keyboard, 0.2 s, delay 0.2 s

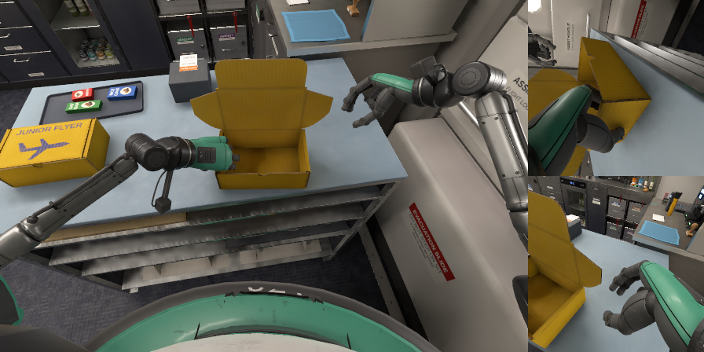R 202 404 425, -49 87 -4, -21 -8 97, 34, tips 15 23 124, 24 71 126, 6 72 125, -10 40 66, -21 39 60. L -109 524 382, -1 80 59, -100 -3 2, 4, tips 13 -37 123, 23 -56 123, 5 -55 123, -10 -43 54, -22 -42 51. Base. Head 4 56. Camera 558, 0 84 54, 100 0 0

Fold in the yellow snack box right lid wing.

R> a24 f10 w6 k1 e4 j3 L> x4
